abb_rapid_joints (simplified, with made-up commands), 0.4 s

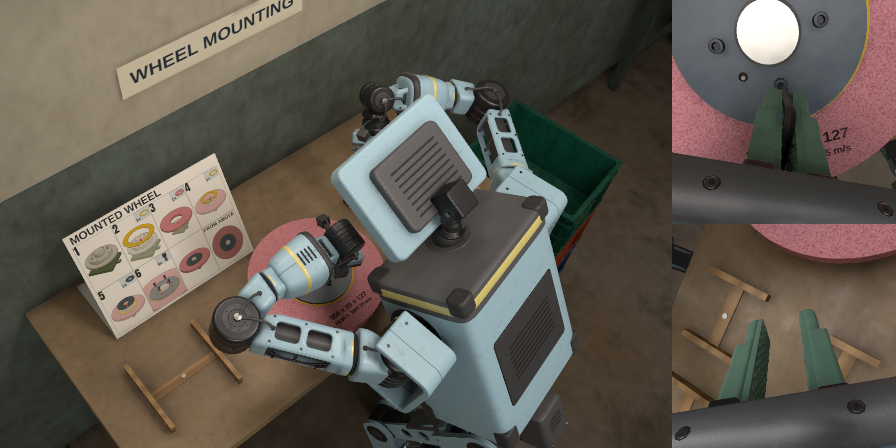R joints 121 52 -79 106 -54 93 -56, 423 -183 203, -36 41 -84, 88 46 -16, 24. L joints 132 36 -88 140 -89 83 -114, 348 91 163, 19 -14 -97, -61 -79 -1, 6. Torso joints 373. Base. Camera -183 931 1733, 31 -49 -81, -79 -61 6
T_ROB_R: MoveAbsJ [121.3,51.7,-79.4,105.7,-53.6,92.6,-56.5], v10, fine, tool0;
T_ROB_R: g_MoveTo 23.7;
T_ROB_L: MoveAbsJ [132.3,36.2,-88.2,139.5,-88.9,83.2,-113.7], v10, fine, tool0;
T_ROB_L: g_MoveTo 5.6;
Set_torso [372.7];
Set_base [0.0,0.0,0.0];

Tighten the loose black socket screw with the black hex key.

T_ROB_R: MoveAbsJ [121.3,51.7,-79.4,105.6,-53.6,92.6,-56.5], v10, fine, tool0;
T_ROB_L: MoveAbsJ [133.3,36.0,-87.3,139.3,-87.8,83.8,-109.5], v30, fine, tool0;
T_ROB_L: g_MoveTo 0.0;
Set_base [-0.1,0.0,0.0];
